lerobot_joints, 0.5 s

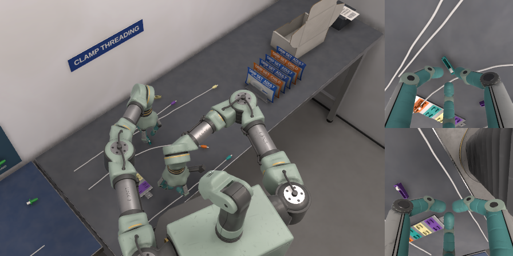R joints 90 14 -96 122 -128 103 122, 359 0 69, 5 1 -100, -70 72 -2, 13, tips 0 -14 132, 13 8 133, -13 7 133. L joints 88 -4 -98 38 -116 101 -82, 632 -1 51, -1 0 -100, -6 -100 0, 24, tips 0 20 147, 17 -10 146, -18 -10 147. Torso joints 261. Base. Camera -276 265 1368, 53 -27 -81, -44 -90 2
{"right_j1.pos": 90.4, "right_j2.pos": 13.7, "right_j3.pos": -95.8, "right_j4.pos": 122.2, "right_j5.pos": -127.8, "right_j6.pos": 103.0, "right_j7.pos": 122.3, "right_grip.pos": 9, "right_thumb_x.pos": 0.0, "right_thumb_y.pos": -14.2, "right_thumb_z.pos": 132.5, "right_index_x.pos": 12.6, "right_index_y.pos": 7.6, "right_index_z.pos": 132.8, "right_middle_x.pos": -12.5, "right_middle_y.pos": 7.4, "right_middle_z.pos": 132.8, "left_j1.pos": 88.2, "left_j2.pos": -3.8, "left_j3.pos": -97.9, "left_j4.pos": 38.4, "left_j5.pos": -116.1, "left_j6.pos": 100.8, "left_j7.pos": -82.4, "left_grip.pos": 17, "left_thumb_x.pos": 0.0, "left_thumb_y.pos": 19.8, "left_thumb_z.pos": 146.5, "left_index_x.pos": 16.8, "left_index_y.pos": -9.7, "left_index_z.pos": 146.5, "left_middle_x.pos": -17.5, "left_middle_y.pos": -10.1, "left_middle_z.pos": 146.9, "t1.pos": 261.0, "forward.pos": 0.0, "left.pos": 0.0, "turn_left.pos": 0.0}

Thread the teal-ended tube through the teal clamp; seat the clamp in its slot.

{"right_j1.pos": 90.3, "right_j2.pos": 13.5, "right_j3.pos": -95.8, "right_j4.pos": 121.7, "right_j5.pos": -127.8, "right_j6.pos": 103.0, "right_j7.pos": 122.2, "right_grip.pos": 9, "right_thumb_x.pos": 0.0, "right_thumb_y.pos": -14.0, "right_thumb_z.pos": 132.5, "right_index_x.pos": 11.9, "right_index_y.pos": 7.4, "right_index_z.pos": 132.8, "right_middle_x.pos": -12.6, "right_middle_y.pos": 7.5, "right_middle_z.pos": 132.8, "left_j1.pos": 87.8, "left_j2.pos": -3.0, "left_j3.pos": -97.7, "left_j4.pos": 39.7, "left_j5.pos": -116.3, "left_j6.pos": 100.1, "left_j7.pos": -81.3, "left_grip.pos": 17, "left_thumb_x.pos": 0.0, "left_thumb_y.pos": 19.6, "left_thumb_z.pos": 146.5, "left_index_x.pos": 16.9, "left_index_y.pos": -9.5, "left_index_z.pos": 147.1, "left_middle_x.pos": -17.3, "left_middle_y.pos": -10.2, "left_middle_z.pos": 147.0, "t1.pos": 261.0, "forward.pos": -0.1, "left.pos": 0.2, "turn_left.pos": 0.0}
